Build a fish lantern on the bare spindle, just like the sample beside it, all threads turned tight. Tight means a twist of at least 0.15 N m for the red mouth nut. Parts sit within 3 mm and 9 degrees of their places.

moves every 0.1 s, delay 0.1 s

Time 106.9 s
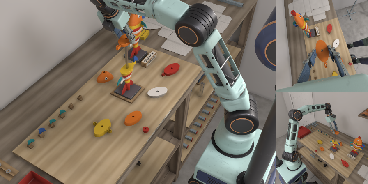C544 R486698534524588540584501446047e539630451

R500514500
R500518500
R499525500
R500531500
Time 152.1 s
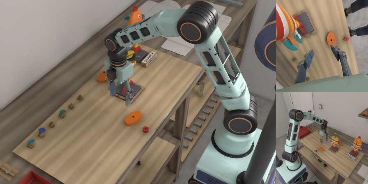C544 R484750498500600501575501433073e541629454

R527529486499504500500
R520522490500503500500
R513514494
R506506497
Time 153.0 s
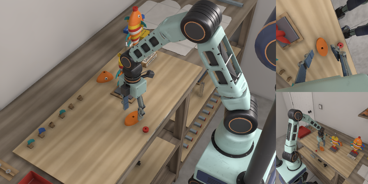C544 R493762493500600501572501430073e541629454

R500512500
R500512500
R500511500
R500508500
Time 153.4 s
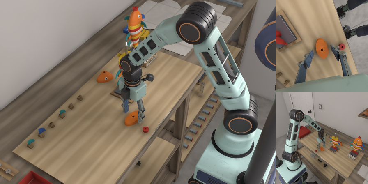C544 R493766493500600501572501430073e538631455

hold
R500501500
R500500500500499500472
hold
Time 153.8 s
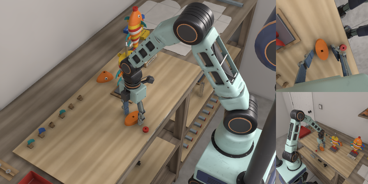C544 R493768493500600501572501430073e537632455

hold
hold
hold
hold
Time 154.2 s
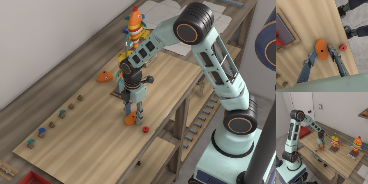C544 R493768493500600501572501431049e538632455

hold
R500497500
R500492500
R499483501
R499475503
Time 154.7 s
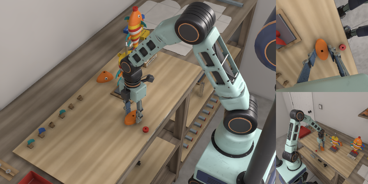C544 R493766493500600501572501431049e539631455

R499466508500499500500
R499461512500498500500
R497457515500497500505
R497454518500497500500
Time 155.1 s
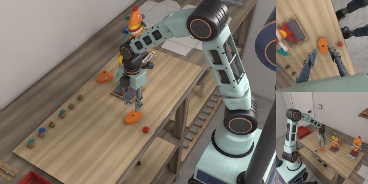C544 R493750497499600501574501432046e546627453

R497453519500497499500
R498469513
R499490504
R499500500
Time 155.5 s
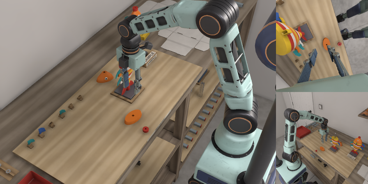C544 R492735503500600501576501435045e552624452

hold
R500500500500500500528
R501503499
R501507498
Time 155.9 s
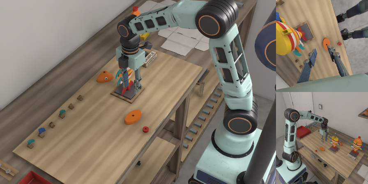C544 R492735503500600501576501435056e552624452

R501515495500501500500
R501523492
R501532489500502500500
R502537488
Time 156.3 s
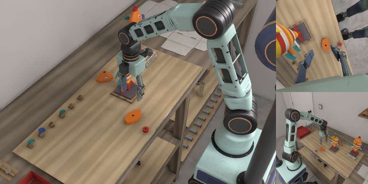C544 R492744500500600501575501434073e549626453

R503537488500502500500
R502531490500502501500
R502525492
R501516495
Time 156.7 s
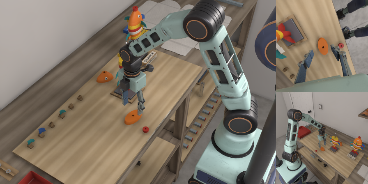C544 R493758496499600501573501432073e543628454

R501509497
R500503499500501500500
hold
hold
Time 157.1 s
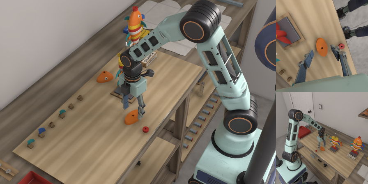C544 R493761495500600501573501431073e542629454

R500502500
R500506500500499500500
R500510500
R500511500
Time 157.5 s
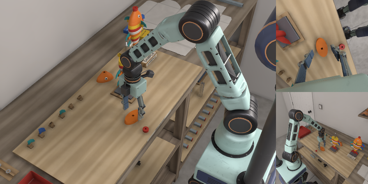C544 R493763495500600501573501432073e541630454

R500512500
R500511500
R499508500
R499504500
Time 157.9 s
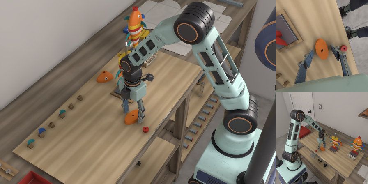C544 R493768495500600501573501432073e537632456

R500501500500499500500
hold
hold
R500500500500500500472
hold
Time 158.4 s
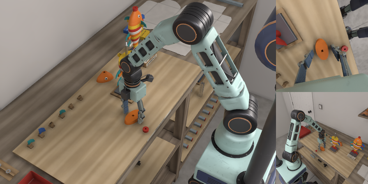C544 R493768495500600501574501432073e537632456

hold
hold
hold
hold
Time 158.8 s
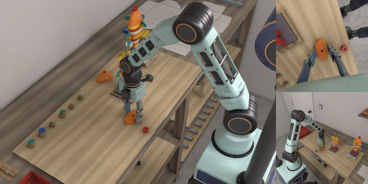C544 R493768495500600501574501432049e537632456

R500499500
R500496500
R500492500
R500484501
R499476503
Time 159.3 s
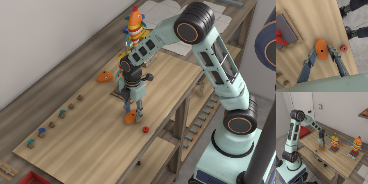C544 R493766495500600501574501432049e540631455

R499466507500499500500
R498460511500498500500
R497456514500498500500
R497454517500497499500
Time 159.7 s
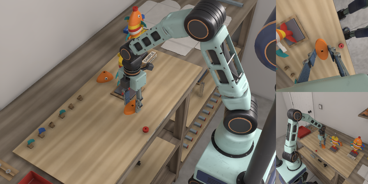C544 R492750498499600501575501434049e548626453

R497452518500497500500
R497452518500497500500
R497453517500497500500
R496452518500497499500
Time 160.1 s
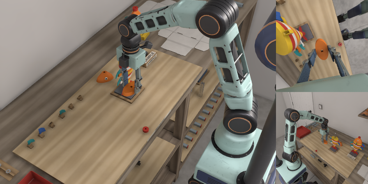C544 R491729506499600501578501437049e554624453

R496452518500497499500
R496454518500497500500
R497454519500497500500
R497458520499497500500
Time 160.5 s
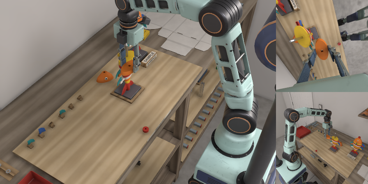C544 R490708514499600501580501441049e554624454

R495467526500497500500
R494477531500497500500
R493489533500497500500
R493498533500497500500
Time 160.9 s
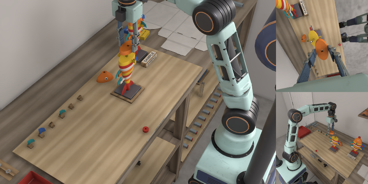C544 R489696523500600501583501444049e550626459

R495502527
R497503517500499500500
R499501508
hold
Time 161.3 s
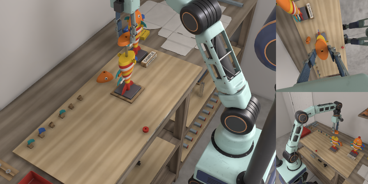C544 R487695535500600500584500446049e543632467

hold
hold
R500501500501500500500
R500503500
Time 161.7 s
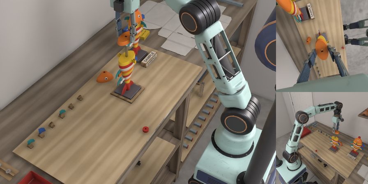C544 R487695535500600501585501447049e543632467

R500506499501500499500
R500508500
R500511500
R500513500
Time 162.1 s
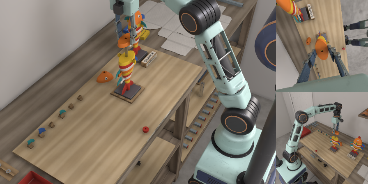C544 R487699535501600502585500447049e543632467

R500516499
R500519500
R500525500
R500529500
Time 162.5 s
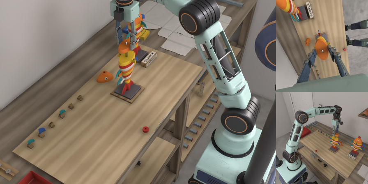C544 R487708535501600502585500447049e543632466

R500525500
R500519500
R500512500
R500506500500500499518
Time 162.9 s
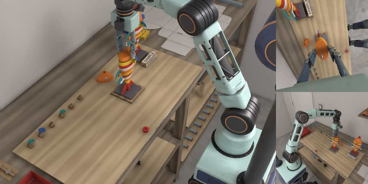C544 R487716535501600502585500447049e542632467

R500502500
R500501500500500500500
R500500500
hold
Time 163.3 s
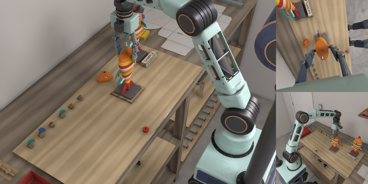C544 R487717535501600502585500447067e541633467

hold
R498497497
R495494492
R491490486
R486488482500501500500
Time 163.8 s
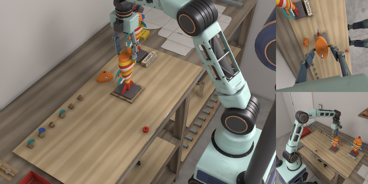C544 R485715533501600502585500447067e541632465

R478493482500503500500
R471501484500506500497
R465514491500510500500
R463524499500513500500
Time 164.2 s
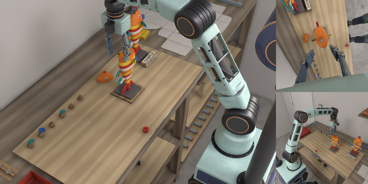C544 R475713526501600502581500441065e535635464

R468532510500514501500
R476535519500514501500
R485537529500514501500
R491539536500515501500
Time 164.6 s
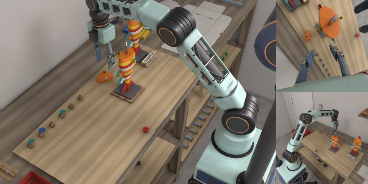C544 R463727531502600502567500426064e523648472

R495539538500514502500
R496539538501514502500
R495536536501513501500
R495532531501512501500
